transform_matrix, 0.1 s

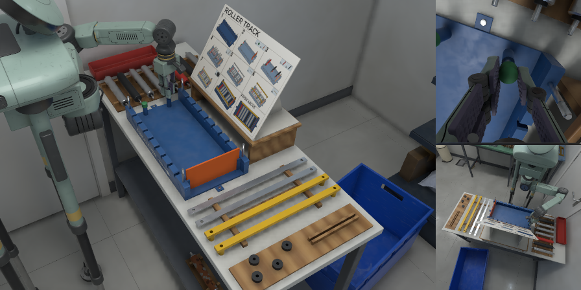R 587 145 84, 0 -1 -100, 95 33 0, 20. Base. Camera 37 -1104 1076, 38 62 -68, 86 -52 1
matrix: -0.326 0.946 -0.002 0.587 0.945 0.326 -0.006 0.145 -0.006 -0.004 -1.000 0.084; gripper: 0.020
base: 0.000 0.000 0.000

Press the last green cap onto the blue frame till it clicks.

matrix: -0.325 0.946 0.001 0.587 0.946 0.325 0.000 0.146 -0.001 0.001 -1.000 0.083; gripper: 0.010
